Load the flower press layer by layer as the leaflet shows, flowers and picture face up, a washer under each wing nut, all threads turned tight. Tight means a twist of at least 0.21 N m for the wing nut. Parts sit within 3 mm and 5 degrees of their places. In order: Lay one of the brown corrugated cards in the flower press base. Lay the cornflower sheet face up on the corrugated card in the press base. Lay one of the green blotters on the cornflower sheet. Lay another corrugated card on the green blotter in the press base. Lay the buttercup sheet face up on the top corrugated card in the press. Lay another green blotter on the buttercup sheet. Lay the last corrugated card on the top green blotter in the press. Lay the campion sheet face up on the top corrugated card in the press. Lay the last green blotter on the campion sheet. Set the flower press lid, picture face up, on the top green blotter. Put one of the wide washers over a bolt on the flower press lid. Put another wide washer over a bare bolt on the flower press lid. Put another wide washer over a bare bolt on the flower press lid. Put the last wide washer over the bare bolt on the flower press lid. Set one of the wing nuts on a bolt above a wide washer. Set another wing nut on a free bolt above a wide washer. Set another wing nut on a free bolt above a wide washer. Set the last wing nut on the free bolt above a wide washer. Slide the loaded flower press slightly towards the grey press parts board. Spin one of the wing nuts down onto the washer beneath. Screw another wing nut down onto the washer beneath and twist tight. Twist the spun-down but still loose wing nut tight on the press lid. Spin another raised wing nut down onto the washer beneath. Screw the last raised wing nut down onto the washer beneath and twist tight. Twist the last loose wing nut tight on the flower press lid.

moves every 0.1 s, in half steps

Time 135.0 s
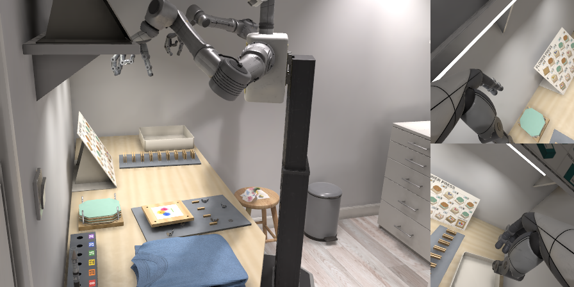C517 R449554831500600500400500500022t515532634i526570636m507570635r489543571e549523870 L429551624500600500599500483103t509510633i526388635m507387635r489456572e514549566

B508463469
B507472476
B505482485
L501502492 B502492494
hold
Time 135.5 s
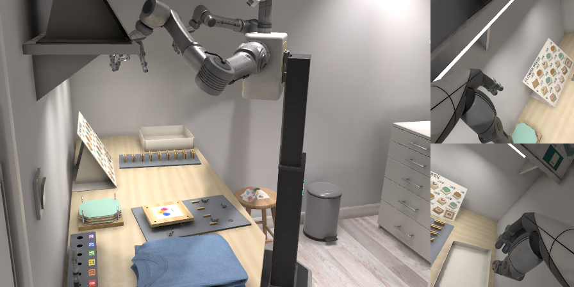C517 R456554849500600500400500506022t515532634i526570636m507570635r489543571e560523885 L423552644500600500597500477103t509510633i526388635m507387635r489456572e502549585

hold
hold
hold
hold
hold
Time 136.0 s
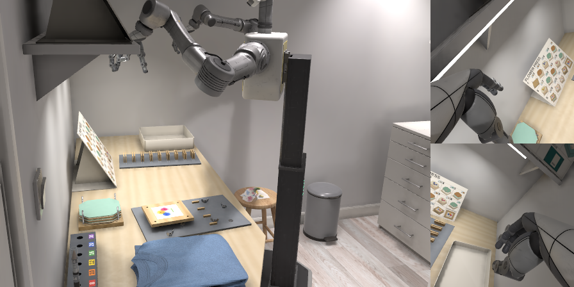C517 R456554848500600501400500506022t515532634i526570636m507570635r489543571e560523885 L423552643500600500597500477103t509510633i526388635m507387635r489456572e502549585

hold
hold
hold
L510540484492518499500t501495501i500504501m500503500
L518582474484538498500t501492501i500507501m500507500
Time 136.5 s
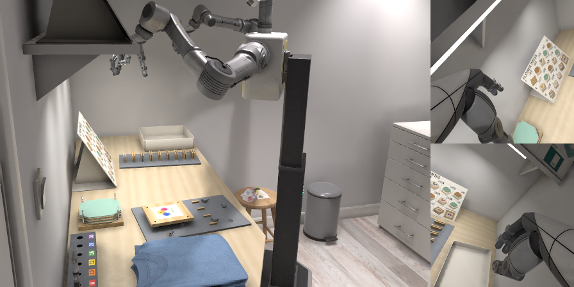C517 R456554848500600501400500506022t515532634i526570636m507570635r489543571e560523885 L424558641500600496595498468100t509507634i526391636m506389635r489456572e503551584

L520600469481546500500t502490500i500509500m500509500
L520598467479546499500t502490500i500510500m500510500
L522598468479544499500t502490500i500510500m500510500
L521596469480544497500t502490500i500510500m500511500
L521596469480544497500t502490500i500510500m500511500
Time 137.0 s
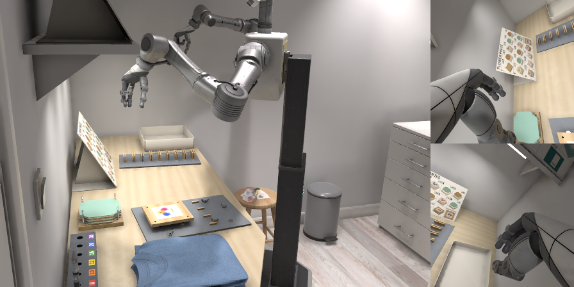C517 R456554848500600501400500506022t515532634i526570636m507570635r489543571e560523885 L429585631496597478573487433067t512490634i526407636m506406635r489456572e514569584

L520596469479544499500t502490500i500510500m500511500
L521598469479544499500t502490500i500510500m500510500
L521598469479546499500t502491500i500510499m500510500
L522598468479546499500t501492500i500506499m500505500
L522594468479544499500t500498500i500505500m500505500e528522504
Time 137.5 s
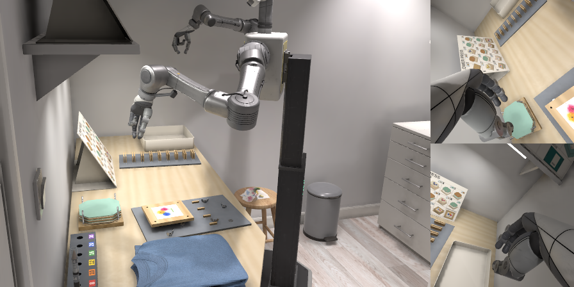C517 R456554848500600501400500506022t515532634i526570636m507570635r489543571e560523885 L434612622485592463539471412039t514476634i526422635m506420635r489456572e525576584

L527592471482544498500t500498500m500504500
L530588475481546500500t500497499m500503499
L537582479479546499500t501483496i499508498m500508497r500500497
L544578484479546499500t500499500i500501500m501500500r500501500
L550572486479544499500t500495499i500504499m500503500r500500499
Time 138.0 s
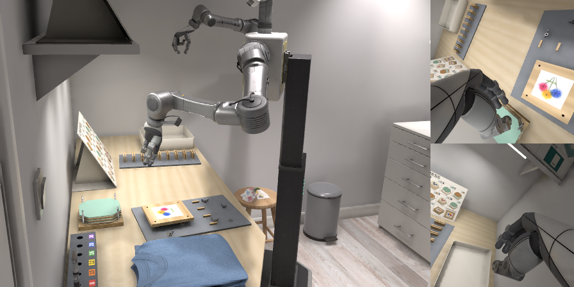C517 R456554848500600501400500506022t515532634i526570636m507570635r489543571e560523885 L442636615468584457499454411026t516469633i525427635m507426634r489457571e534579584

L555566490479544499500t499508502i500496501m500497502r500500501
L563558497480546497500m500498501
L570552501480546497500e541492498
L575546503479546499500e545492499
L580542507481546500500e547486498
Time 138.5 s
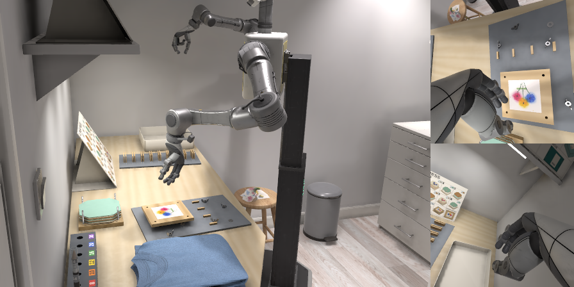C517 R456554848500600501400500506022t515532634i526570636m507570635r489543571e559523885 L457650615452577458466440428033t514474634i525424636m507425635r489456571e546576583

L583538510482546498500e545484499
L583538512480546497500
L579542511479544499500
L569550508481542500500
L545568503484536498500
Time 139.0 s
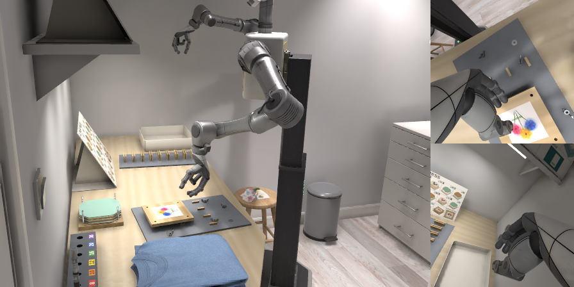C517 R456554848500600501400500506022t515532634i526570636m507570635r489543571e559523885 L479663618436570469439429464034t514474634i525424636m507424635r489456571e558573584

L521580501488530498500e504546518
L508556501492518497500e502536513
L504520499e498514506
L503500499500500500500e498500499
L503498499
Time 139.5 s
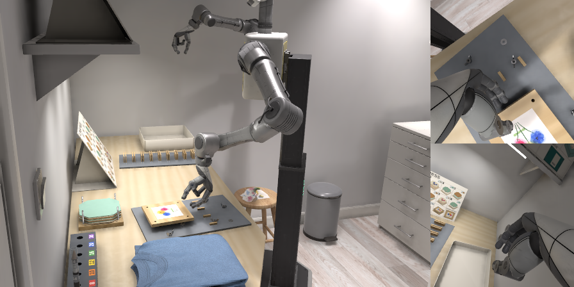C517 R456554848500600501400500506022t515532634i526570636m507570635r489543571e559523885 L480673618433570473435428474034t514474634i525424636m507424635r489456571e559580586

hold
hold
hold
hold
L498514499
L496530501
